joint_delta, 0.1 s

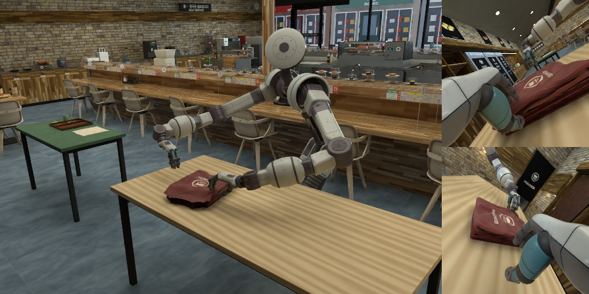R joints 89 19 -59 45 112 -83 -90, 846 -56 107, -8 30 -95, -23 92 31, 60, tips 22 17 153, 30 98 154, 6 98 154. L joints 33 65 -29 99 143 -24 -89, 670 341 76, 40 -42 -81, -57 58 -58, 40, tips 21 -28 153, 30 -88 155, 6 -88 155. Torso joints 451. Base. Camera 1092 2137 909, -23 -92 -30, -97 25 -4

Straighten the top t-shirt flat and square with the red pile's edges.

R501501500501500500501501t500500500i500500500m500500500 L468468547489486481491499t500500500i500499500m500501500 T499 B500500500
